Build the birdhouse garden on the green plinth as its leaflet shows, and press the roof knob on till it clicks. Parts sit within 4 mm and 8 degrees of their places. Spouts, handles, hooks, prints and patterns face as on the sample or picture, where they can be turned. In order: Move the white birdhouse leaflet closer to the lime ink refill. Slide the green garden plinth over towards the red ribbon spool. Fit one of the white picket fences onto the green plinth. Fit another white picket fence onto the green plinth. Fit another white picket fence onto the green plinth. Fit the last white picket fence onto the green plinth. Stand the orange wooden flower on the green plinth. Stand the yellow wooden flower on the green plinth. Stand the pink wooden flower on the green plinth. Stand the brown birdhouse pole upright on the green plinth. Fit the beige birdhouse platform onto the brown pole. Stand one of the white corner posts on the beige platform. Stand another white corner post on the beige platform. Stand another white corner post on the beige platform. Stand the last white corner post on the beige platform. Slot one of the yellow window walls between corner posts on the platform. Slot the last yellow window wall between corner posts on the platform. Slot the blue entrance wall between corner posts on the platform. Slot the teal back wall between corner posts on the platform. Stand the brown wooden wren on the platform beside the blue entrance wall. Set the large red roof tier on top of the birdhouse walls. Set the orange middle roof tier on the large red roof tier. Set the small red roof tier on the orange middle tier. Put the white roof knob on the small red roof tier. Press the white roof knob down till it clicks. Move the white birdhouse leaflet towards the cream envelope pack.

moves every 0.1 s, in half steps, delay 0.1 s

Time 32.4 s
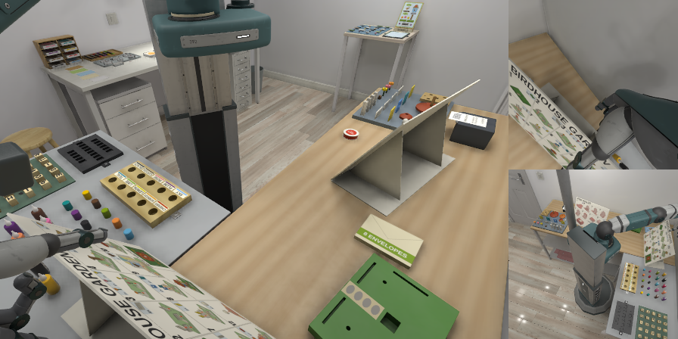C538 R450567287529583547460555427072t515488623i515606624m506543575e451492372

R504496501500498500500t500505501i500499500
R520488504497492500500t500511503i500494502m500500498
R542480509493486502500t500504501i500499500m500500499
R564472515489480501500t500499500i500498501m500500501
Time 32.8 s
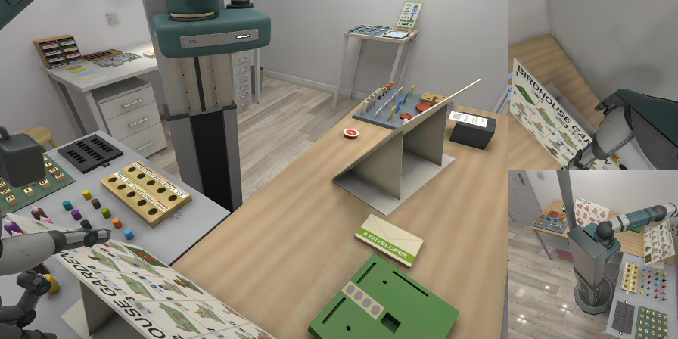C538 R454565287526584547464554424063t515495625i515603625m506544573e453485373

R581470522487474502500m500500501
R591480525485470503500
R596498527485468503500
R596522527485466503500
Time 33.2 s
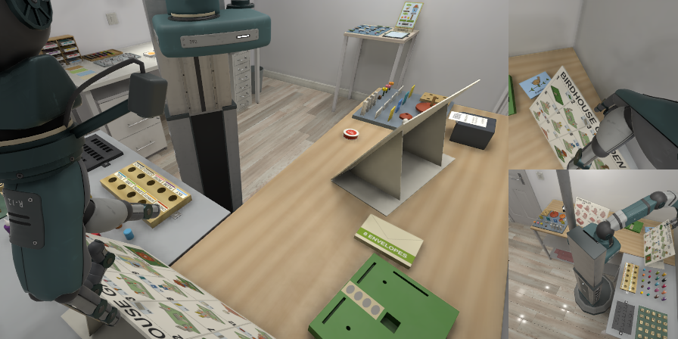C538 R472562292515589542481544412067t515491624i515602625m506544574e462469378

R596540527485468503500
R593554527486470501500
R590560527486470501500
R589564526485470503500
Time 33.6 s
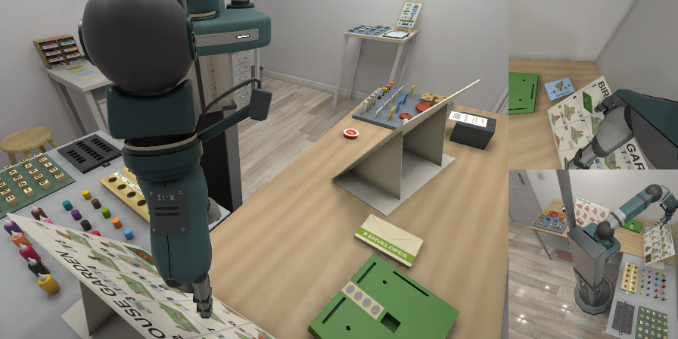C538 R491572298505594535502534406067t515491624i515602625m506544574e472466381

R587564524486470501500
R586566523486472501500
R586568523486472501500
R586570523484472500500
